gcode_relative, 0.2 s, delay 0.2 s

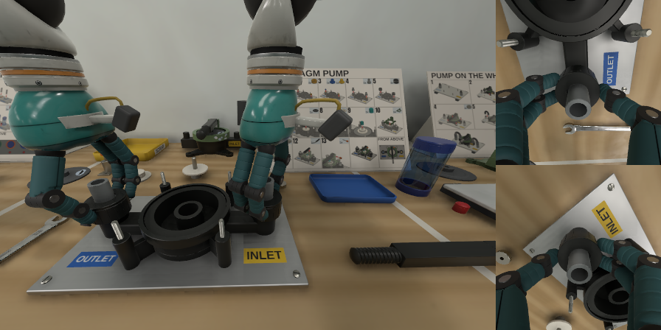R 404 -26 66, 1 1 -100, -83 55 0, 41, tips 0 -29 145, 12 29 146, -12 29 146. L 397 207 65, 0 -2 -100, -100 10 0, 41, tips 0 30 145, 12 -29 146, -12 -28 146. Base. Head 0 25. Camera 200 0 214, 91 0 -42, 0 -100 0

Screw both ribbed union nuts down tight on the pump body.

T1 G91 G1 X0.0 Y0.0 Z0.0 A0.0 B0.0 C-0.2 S42.4
T1 M100 (thumb) 0.0 -13.1 3.0
T1 M100 (index) 0.0 9.1 2.0
T1 M100 (middle) 0.0 11.1 2.0
T2 G91 G1 X0.0 Y0.0 Z0.0 A0.0 B0.0 C0.0 S41.7
T2 M100 (thumb) 0.0 13.2 3.0
T2 M100 (index) 0.0 -9.1 2.0
T2 M100 (middle) 0.0 -9.1 2.0
